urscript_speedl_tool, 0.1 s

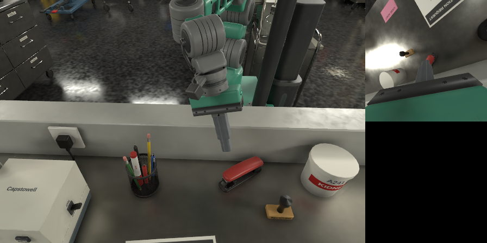R 105 416 376, 25 91 -31, -91 33 23, 0. Camera 576, 0 67 75, 100 1 0

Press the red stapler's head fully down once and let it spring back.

speedl(in_tool([-0.007, -0.031, 0.111, 0.03, -0.23, -0.03]), a=5)
rq_move(254)
